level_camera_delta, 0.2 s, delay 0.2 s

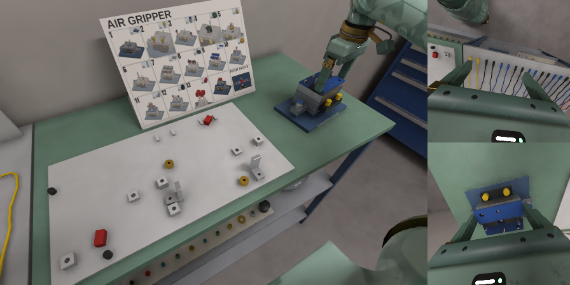R 336 337 531, -1 100 1, -82 -1 -58, 99. L -447 194 -116, 0 100 0, -88 0 -48, 110. Base. Head -29 49. Camera 1317, 0 75 66, 100 0 0

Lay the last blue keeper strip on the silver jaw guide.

R500508500500500500490 L500500500 B500500500
